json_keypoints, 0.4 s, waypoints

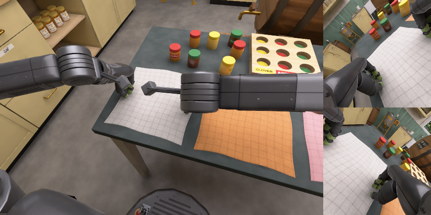R 435 70 16, 2 0 -100, 98 18 2, 10, tips 14 22 125, 21 45 124, 4 48 125, -12 48 122, -28 51 109. L 429 276 15, 1 0 -100, -99 11 -1, 9, tips 15 -27 124, 20 -46 124, 4 -56 124, -12 -49 122, -28 -51 110. Base. Head 20 48. Camera 140 29 438, 51 23 -83, 34 -94 -5
{"right": {"points": [432.8, 69.9, 135.8, 420.0, 67.4, 15.6, 449.2, 72.6, 16.1], "thumb": [14.3, 21.8, 124.7], "index": [20.5, 45.2, 123.9], "middle": [4.1, 47.6, 125.0], "ring": [-12.5, 47.6, 122.1], "little": [-28.2, 50.6, 109.0]}, "left": {"points": [427.2, 276.0, 135.2, 414.7, 277.7, 15.0, 443.1, 274.6, 15.4], "thumb": [15.0, -27.5, 123.6], "index": [20.3, -45.7, 123.6], "middle": [4.1, -56.4, 124.5], "ring": [-12.4, -49.4, 121.9], "little": [-27.9, -51.3, 109.6]}, "base": [0.0, 0.0, 0.000], "head": [0.348, 0.838]}

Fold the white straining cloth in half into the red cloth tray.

{"right": {"points": [434.2, 69.5, 132.8, 426.9, 67.7, 12.6, 446.6, 71.2, 13.0], "thumb": [18.3, 61.2, 110.9], "index": [18.7, 30.7, 116.4], "middle": [5.2, 38.9, 120.0], "ring": [-12.5, 47.7, 122.0], "little": [-27.9, 49.2, 108.9]}, "left": {"points": [428.2, 276.4, 133.7, 420.2, 277.5, 13.5, 440.1, 275.4, 13.8], "thumb": [16.5, -47.4, 118.3], "index": [20.3, -38.4, 120.8], "middle": [4.1, -49.0, 123.3], "ring": [-12.4, -47.9, 122.0], "little": [-28.0, -49.1, 109.7]}, "head": [0.346, 0.839]}
